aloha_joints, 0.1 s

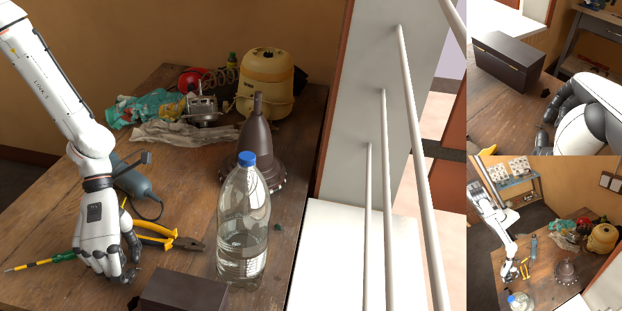R joints 21 46 106 -96 39 155, 612 -332 758, 33 -7 -94, -21 -98 0, 5, tips 24 47 154, 25 86 157, 9 62 105, -14 57 94, -31 55 85. Torso joints 534. Base. Camera 711 -999 1511, 14 81 -56, 99 -15 3
[0.361, 0.803, 1.851, -1.676, 0.685, 2.713, 0.04, 0.024, 0.047, 0.154, 0.025, 0.086, 0.157, 0.009, 0.062, 0.105, -0.014, 0.057, 0.094, -0.031, 0.055, 0.085, 0.534, 0.000, 0.000, 0.000]

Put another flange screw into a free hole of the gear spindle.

[0.361, 0.803, 1.853, -1.678, 0.686, 2.714, 0.02, 0.024, 0.049, 0.155, 0.025, 0.083, 0.157, 0.009, 0.062, 0.105, -0.014, 0.057, 0.094, -0.030, 0.056, 0.084, 0.534, 0.000, 0.000, 0.000]
